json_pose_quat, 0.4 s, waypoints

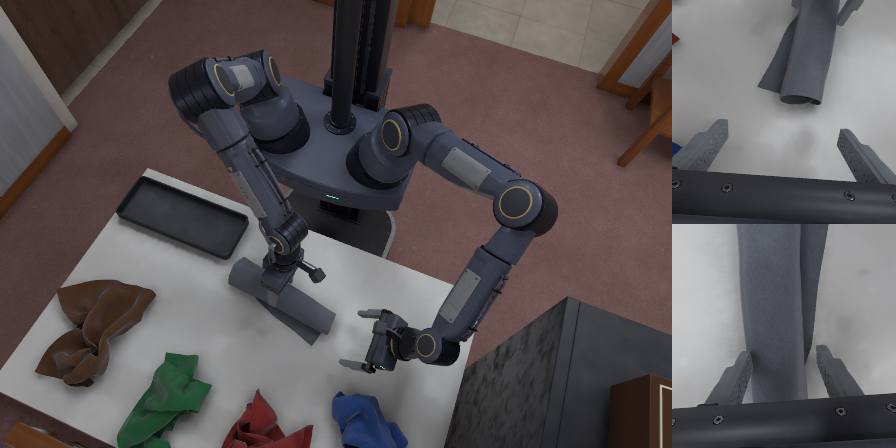R 457 41 855, 21 -2 -98, 97 -11 21, 64. L 500 244 856, 0 -71 -71, -100 0 0, 110. Base. Camera 798 261 1940, -45 -13 -88, -36 93 5
{"right": {"position": [0.457, 0.041, 0.855], "rotation": [0.078, 0.741, 0.663, 0.071], "gripper": 0.064}, "left": {"position": [0.500, 0.244, 0.856], "rotation": [0.271, 0.653, -0.653, 0.271], "gripper": 0.110}, "base": [0.000, 0.000, 0.000]}

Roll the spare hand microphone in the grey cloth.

{"right": {"position": [0.458, 0.041, 0.833], "rotation": [0.077, 0.741, 0.663, 0.070], "gripper": 0.061}, "left": {"position": [0.499, 0.244, 0.856]}}
